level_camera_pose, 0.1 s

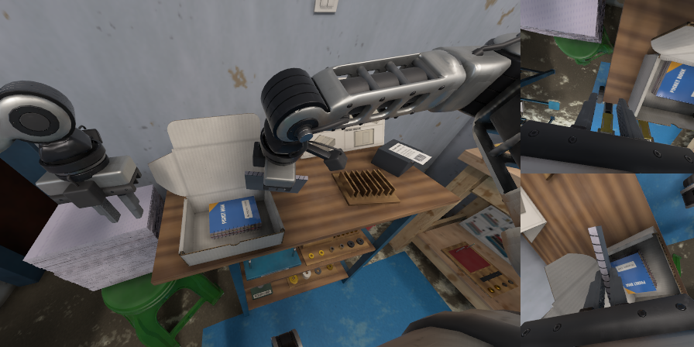R 30 266 283, -3 91 41, -8 41 -91, 10. L -272 295 207, 0 100 0, 97 0 24, 33. Base. Head -15 42. Camera 1288, 0 67 74, 100 0 0
R507566321497591541492541409010 L432574302500600500597500524033 B500500500 E500500

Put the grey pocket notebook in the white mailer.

R495568319493589545507545411000
